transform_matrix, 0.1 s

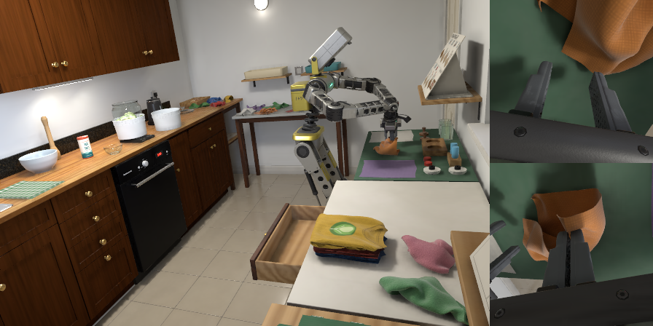R 468 -237 904, 2 37 -93, -7 -93 -37, 2. L 452 -81 854, 0 -4 -100, -100 -3 0, 40. Base. Camera 567 -2294 1501, -41 86 -31, 91 39 -14
right matrix: 0.997 -0.072 0.019 0.468 -0.074 -0.926 0.370 -0.237 -0.009 -0.370 -0.929 0.904; gripper: 0.002
left matrix: 0.030 -1.000 -0.004 0.452 -0.999 -0.030 -0.037 -0.081 0.037 0.005 -0.999 0.854; gripper: 0.040
base: 0.000 0.000 0.000

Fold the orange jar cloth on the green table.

right matrix: 0.997 -0.074 0.019 0.468 -0.076 -0.926 0.369 -0.238 -0.009 -0.369 -0.929 0.904; gripper: 0.000
left matrix: 0.030 -1.000 -0.004 0.455 -0.999 -0.030 -0.020 -0.086 0.020 0.004 -1.000 0.846
